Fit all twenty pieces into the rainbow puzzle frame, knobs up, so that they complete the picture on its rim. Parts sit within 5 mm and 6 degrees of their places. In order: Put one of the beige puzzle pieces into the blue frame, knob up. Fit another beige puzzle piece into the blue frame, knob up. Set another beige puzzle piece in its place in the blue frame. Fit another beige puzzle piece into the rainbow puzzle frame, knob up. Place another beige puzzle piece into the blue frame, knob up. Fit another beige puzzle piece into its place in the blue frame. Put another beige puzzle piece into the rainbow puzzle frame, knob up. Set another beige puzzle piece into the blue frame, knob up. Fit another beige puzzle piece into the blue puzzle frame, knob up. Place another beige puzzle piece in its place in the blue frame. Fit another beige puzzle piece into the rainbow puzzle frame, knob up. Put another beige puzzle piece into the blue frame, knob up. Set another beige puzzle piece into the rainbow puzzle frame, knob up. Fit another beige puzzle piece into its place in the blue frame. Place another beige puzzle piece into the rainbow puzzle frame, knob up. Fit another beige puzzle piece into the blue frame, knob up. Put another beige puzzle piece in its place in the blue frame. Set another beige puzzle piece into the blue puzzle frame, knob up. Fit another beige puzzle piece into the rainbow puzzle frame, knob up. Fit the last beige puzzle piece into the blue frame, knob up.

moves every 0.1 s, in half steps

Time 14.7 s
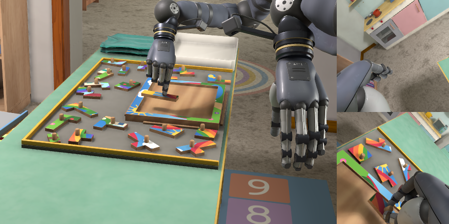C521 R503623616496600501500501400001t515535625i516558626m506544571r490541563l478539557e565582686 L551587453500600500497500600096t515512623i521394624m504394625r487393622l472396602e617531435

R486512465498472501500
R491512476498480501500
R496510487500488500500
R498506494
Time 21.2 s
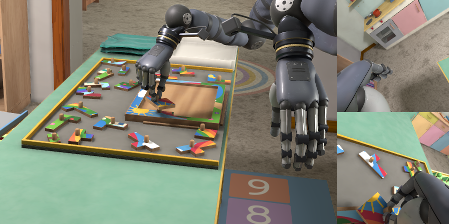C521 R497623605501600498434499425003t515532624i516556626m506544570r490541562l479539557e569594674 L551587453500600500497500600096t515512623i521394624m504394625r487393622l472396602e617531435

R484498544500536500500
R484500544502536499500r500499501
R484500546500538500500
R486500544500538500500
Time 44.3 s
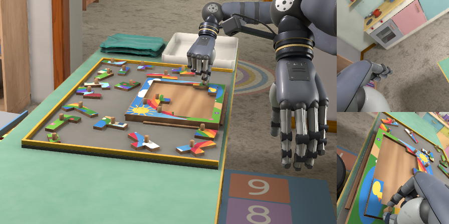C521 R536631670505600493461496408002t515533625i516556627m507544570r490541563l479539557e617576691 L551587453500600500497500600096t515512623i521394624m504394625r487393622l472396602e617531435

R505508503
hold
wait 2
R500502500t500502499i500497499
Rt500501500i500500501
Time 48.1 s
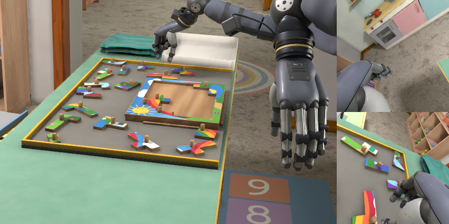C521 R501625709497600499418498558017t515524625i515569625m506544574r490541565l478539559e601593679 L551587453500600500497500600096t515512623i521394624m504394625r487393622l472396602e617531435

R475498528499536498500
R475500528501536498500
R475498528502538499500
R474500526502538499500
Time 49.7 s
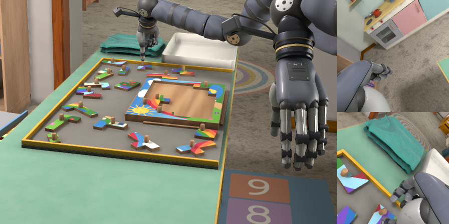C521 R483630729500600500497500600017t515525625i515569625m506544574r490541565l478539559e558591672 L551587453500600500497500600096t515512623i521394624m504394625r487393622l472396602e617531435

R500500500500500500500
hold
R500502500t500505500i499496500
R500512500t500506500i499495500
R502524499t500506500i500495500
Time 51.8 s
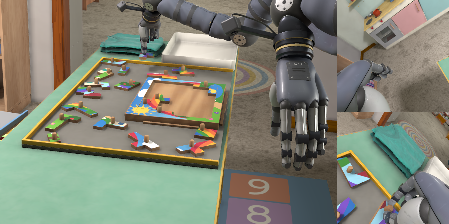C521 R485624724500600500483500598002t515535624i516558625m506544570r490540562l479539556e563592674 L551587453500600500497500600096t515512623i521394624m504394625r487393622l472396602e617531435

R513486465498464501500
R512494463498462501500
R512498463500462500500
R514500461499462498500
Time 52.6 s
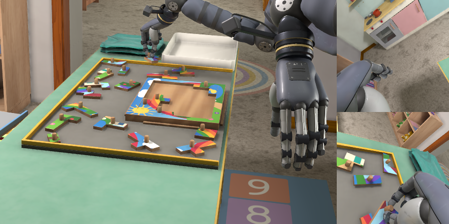C521 R490623708500600501431500573002t515535624i516558625m506544571r490540563l479539557e583596676 L551587453500600500497500600096t515512623i521394624m504394625r487393622l472396602e617531435

R514500461498462501500t499503500e540492516
R514500461500462500500
R512500463500462500500
R512500463500462500500
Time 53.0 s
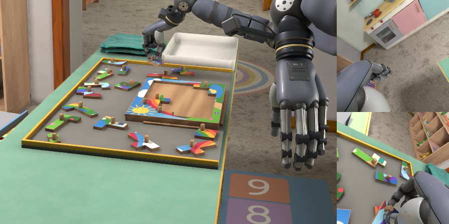C521 R493623699500600501413500550002t514535625i516558625m506544571r490540563l479539557e591594679 L551587453500600500497500600096t515512623i521394624m504394625r487393622l472396602e617531435

R512500463499462498500
R512500463499462498500
R512500463498462501500
R514500463498462501500
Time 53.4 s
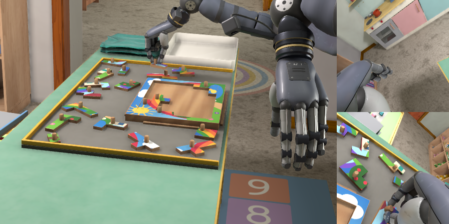C521 R496623691500600501403500523002t514535625i516558625m506544571r490540563l479539557e597591682 L551587453500600500497500600096t515512623i521394624m504394625r487393622l472396602e617531435

R514500463500462500500
R512500463500462500500
R512500463498462501500
R512498463498462501500
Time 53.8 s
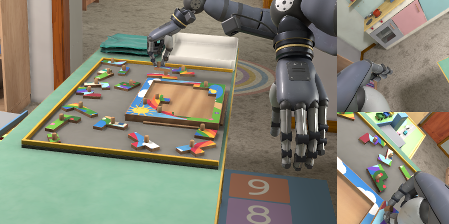C521 R499623683500600501400500493002t514535625i516558625m506544571r490540563l479539557e601588685 L551587453500600500497500600096t515512623i521394624m504394625r487393622l472396602e617531435

R514500463500462500500
R512500461500462500500
R512500461500462500500t501503499i500498500
R512500463500462500500
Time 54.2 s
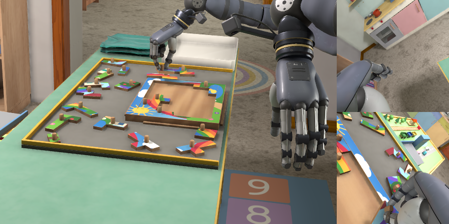C521 R502623674499600502406500465002t515535625i516559626m506544571r490540563l479539557e602584688 L551587453500600500497500600096t515512623i521394624m504394625r487393622l472396602e617531435

R514500463500462500500
R512500463500462500500
R512500463498462499500
R512500463498462499500
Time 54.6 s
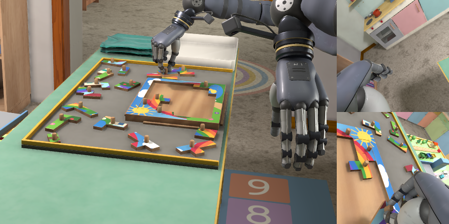C521 R504623667499600501418500442002t515535625i516559626m506544571r490540563l479539557e601581692 L551587453500600500497500600096t515512623i521394624m504394625r487393622l472396602e617531435

R512500463500462500500
R512500463500462500500
R514498463500462500500
R514500463500462500500
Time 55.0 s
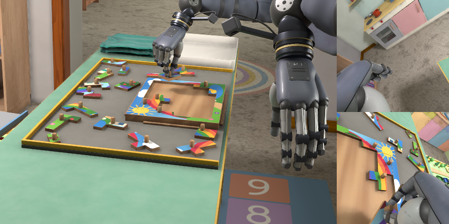C521 R507623658499600501442500419002t515535625i516559626m506544571r490540563l479539557e597578694 L551587453500600500497500600096t515512623i521394624m504394625r487393622l472396602e617531435

R512500461498462501500
R512500463498462501500
R512500463500462500500
R512500463500462500500
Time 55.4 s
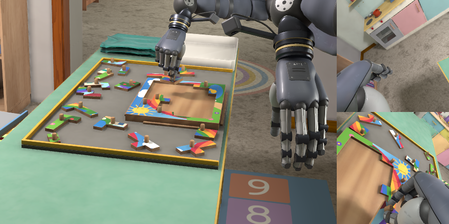C521 R510623649498600501468500405002t515535625i516559626m506544571r490540563l479539557e592577695 L551587453500600500497500600096t515512623i521394624m504394625r487393622l472396602e617531435

R512500463500462500500
R513506465500464500500
R510510470500470500500
R508512477498478499500
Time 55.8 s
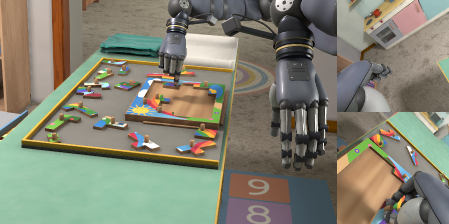C521 R512624643498600501490500401002t515535625i516559626m506544571r490540563l479539557e585576696 L551587453500600500497500600096t515512623i521394624m504394625r487393622l472396602e617531435

R504512486498486499500
R502508493500494500500
hold
hold
hold
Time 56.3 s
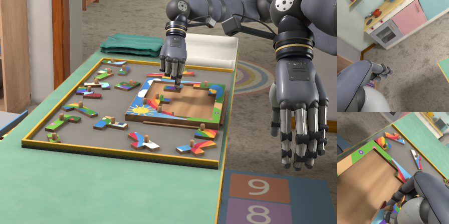C521 R513626641498600500497500400002t515535625i516559626m506544571r490540563l479539557e584577695 L551587453500600500497500600096t515512623i521394624m504394625r487393622l472396602e617531435

R501510502498494501500
R501518502496488501500
R499518502
R501516502t500502499i501496499
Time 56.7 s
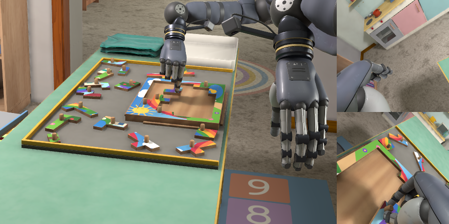C521 R513629641497600498502498400002t515535625i516559626m506544571r490540563l479539557e583578694 L551587453500600500497500600096t515512623i521394624m504394625r487393622l472396602e617531435

R502514499500498500500
R500510500
R498508501
R500510500
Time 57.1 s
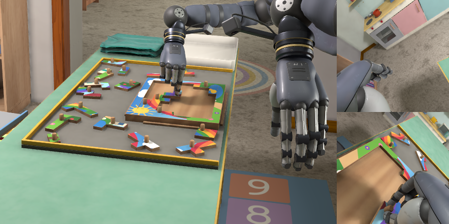C521 R513631641498600498503498400002t515535624i516558626m506544571r490540563l479539557e583579693 L551587453500600500497500600096t515512623i521394624m504394625r487393622l472396602e617531435

R498508499
R496506499
R498504499
hold
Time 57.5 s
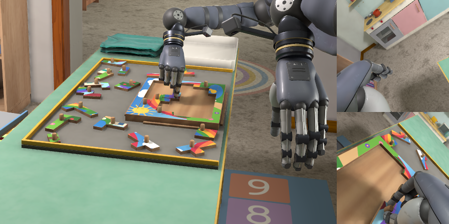C521 R512633641498600498503498400002t515535624i516558626m506544571r490540563l479539557e582580693 L551587453500600500497500600096t515512623i521394624m504394625r487393622l472396602e617531435

R500502500
hold
hold
hold
Rt500501500i500499500
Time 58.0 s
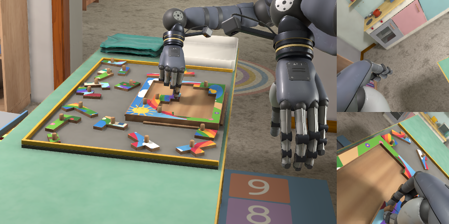C521 R512633641498600498503498400002t515535624i516558626m506544571r490540563l479539557e582580693 L551587453500600500497500600096t515512623i521394624m504394625r487393622l472396602e617531435

Rt499500500i500499500
Rt500498500i500501500
R500498500t500497500i500503500
R500490500t500496500i499504500
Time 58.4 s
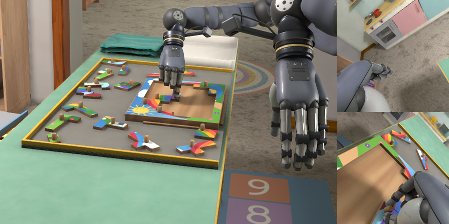C521 R512633641498600498503498400005t515532624i516560626m506544571r490540563l479539557e582580693 L551587453500600500497500600096t515512623i521394624m504394625r487393622l472396602e617531435

R500480500t500493500i499509500m500500501r500500501l500500501
R496470495500502500500t500493500i499508500m500500502r500500502l500500502
R488466487500506500500r500500502
R471472473500516500500m500500502r500500502
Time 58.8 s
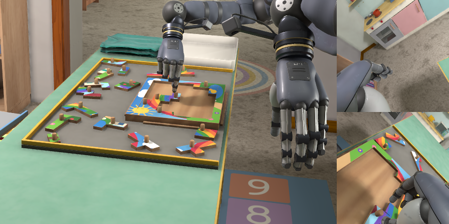C521 R510626639497600498499498400016t514525624i515568626m506544573r490540565l479539559e581578694 L551587453500600500497500600096t515512623i521394624m504394625r487393622l472396602e617531435

R456482454500524500500l500500501
R444492441500530500500i500500499m500499501
R435498433500534500500
R432500430500536500500e450542443
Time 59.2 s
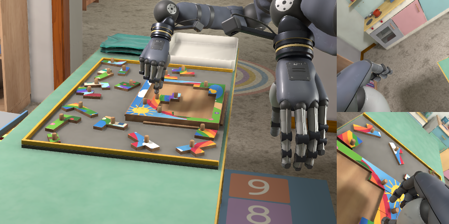C521 R497625626498600499476499403016t514524624i515568625m506543574r490540566l478539559e572584687 L551587453500600500497500600096t515512623i521394624m504394625r487393622l472396602e617531435

R433498428500536500500
R433498428500538500500
R431500428500538500500
R431500428500536500500
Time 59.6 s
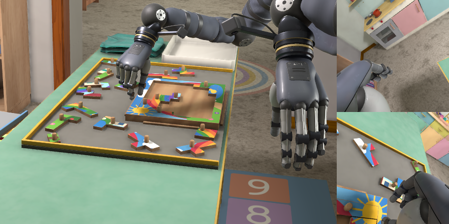C521 R482625610499600500450499414017t514524624i515568625m506543574r490540566l478539559e561592673 L551587453500600500497500600096t515512623i521394624m504394625r487393622l472396602e617531435

R434500430500536500500
R434500430500536500500
R432500430500536500500
R432500430501538502500
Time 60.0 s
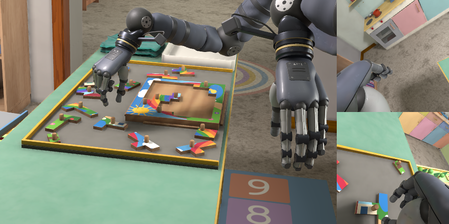C521 R467624595500600500428500431017t514524624i515568625m506543574r490540566l478539559e550595656 L551587453500600500497500600096t515512623i521394624m504394625r487393622l472396602e617531435

R434502430501538502500
R434502430500536500500
R432500430500536500500
R433504428500536500500e450470421
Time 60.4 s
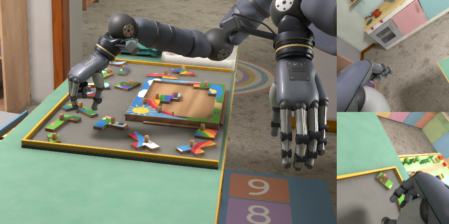C521 R453625579500600500412500453017t514524624i515568625m506543574r490540566l478539559e540594637 L551587453500600500497500600096t515512623i521394624m504394625r487393622l472396602e617531435

R434510430500536500500e444456435
R436516437501534502500e451454431
R445524445501532502500e465460423
R461524459500522500500
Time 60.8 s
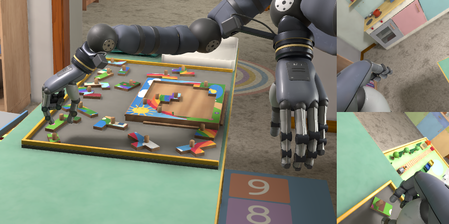C521 R440628565500600500403500476017t514524624i515568625m506543574r490540566l478539559e529584620 L551587453500600500497500600096t515512623i521394624m504394625r487393622l472396602e617531435

R476520476500514500500
R491512490
hold
R501502502
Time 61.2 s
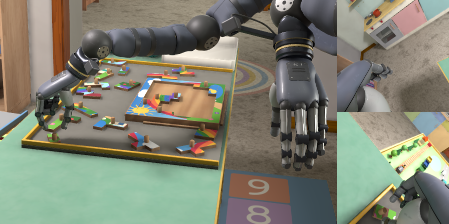C521 R438630563500600500402500480017t514524624i515568625m506543574r490540566l478539559e527581615 L551587453500600500497500600096t515512623i521394624m504394625r487393622l472396602e617531435

hold
hold
R500500500e491494513
R500500500e484484523
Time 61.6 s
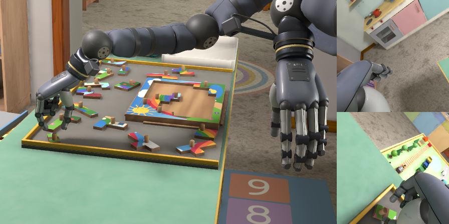C521 R437630563500600500402500480017t514524624i515568625m506543574r490540566l478539559e526580616 L551587453500600500497500600096t515512623i521394624m504394625r487393622l472396602e617531435

Re481478526
Re481476526
Re480476524
Re479472523
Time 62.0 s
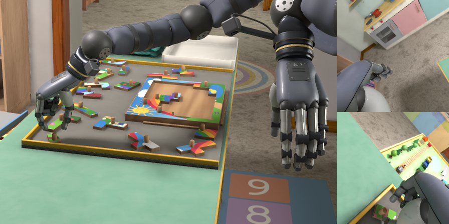C521 R437630563500600500402500480017t514524624i515568625m506543574r490540566l478539559e522576621 L551587453500600500497500600096t515512623i521394624m504394625r487393622l472396602e617531435

Re481470520
Re482470518
Re483470513
Re482468511
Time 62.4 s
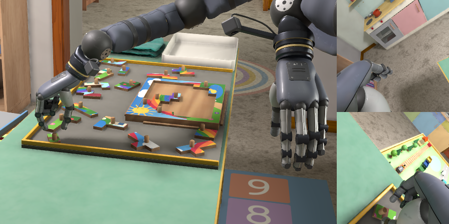C521 R437630563500600500402500480017t514524624i515568625m506543574r490540566l478539559e518569625 L551587453500600500497500600096t515512623i521394624m504394625r487393622l472396602e617531435

hold
hold
hold
R500512500t501504500i500498500
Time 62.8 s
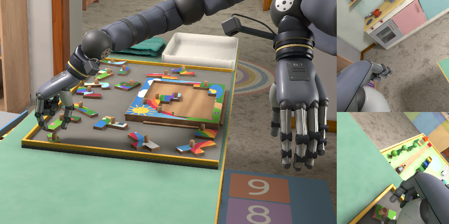C521 R437630563500600500402500480017t514524624i515568625m506543574r490540566l478539559e517567625 L551587453500600500497500600096t515512623i521394624m504394625r487393622l472396602e617531435

R500526500t501506500i500497500
R500528500i500497500
R502522499t500505500i500496500
Rt500504500
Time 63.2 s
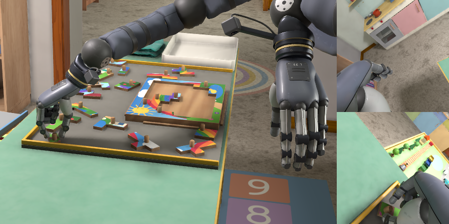C521 R438636563500600500402500479008t515531624i515564625m506543574r490540566l478539559e518569623 L551587453500600500497500600096t515512623i521394624m504394625r487393622l472396602e617531435

R500502500t500504500i500496500
Rt500504500i500496500
Rt500504500i500496500
Rt499505500i500496500
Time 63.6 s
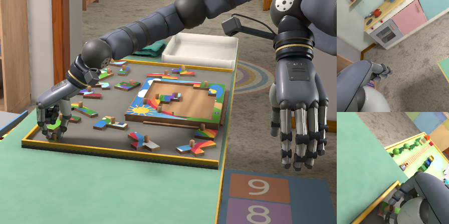C521 R437636563500600500402500480002t515535625i516561625m506543574r490540566l478539559e518569623 L551587453500600500497500600096t515512623i521394624m504394625r487393622l472396602e617531435

Rt500503500i501496500
Rt500504499i500497499
R501492502t500503499m500500498r500500498l500500498
R501480502i500498499m500500497r500500497
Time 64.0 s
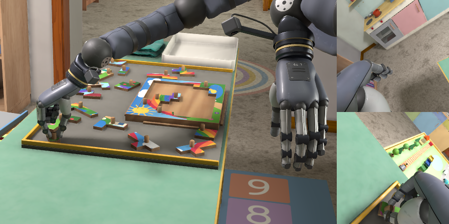C521 R437635563500600500402500480000t515536625i516560625m506543573r490540565l478539558e518569623 L551587453500600500497500600096t515512623i521394624m504394625r487393622l472396602e617531435

R506466505500502500500e492486523
R516456506t501502499m500500498l501500499e492484538
R540456518500506500500
R562460528500510500500
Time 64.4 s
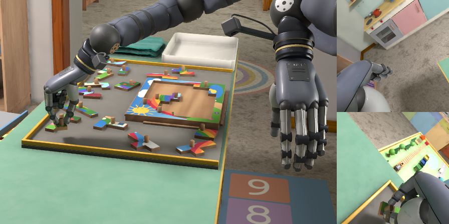C521 R444626566500600500401500483001t515536624i516560625m506544571r490540563l479539557e517566632 L551587453500600500497500600096t515512623i521394624m504394625r487393622l472396602e617531435

R581474537500512500500
R593486540502514499500
R598496543501514498500e524512570
R598500543501514498500e527510565
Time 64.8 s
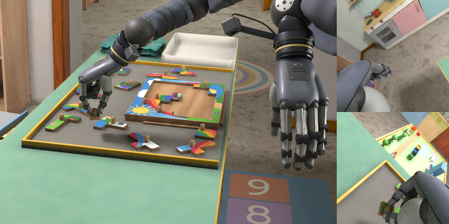C521 R463622575499600500400499493001t515536624i516560625m506543571r490540563l479539557e521569649 L551587453500600500497500600096t515512623i521394624m504394625r487393622l472396602e617531435

R598502543501514498500i500499499e529514558
R598502543501514498500e531514551
R598502543502516499500e532514547
R598502543502516499500e531512543
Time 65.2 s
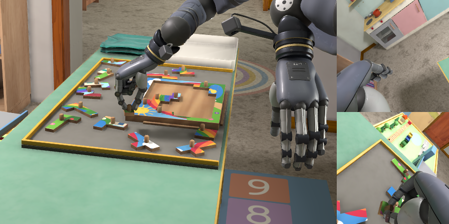C521 R485622584499600501400499505001t515536624i516560625m506543571r490540563l479539557e528572660 L551587453500600500497500600096t515512623i521394624m504394625r487393622l472396602e617531435

R598502543501514498500
R598502543501514498500
R598502543501514498500
R598502543501514498500e534512532
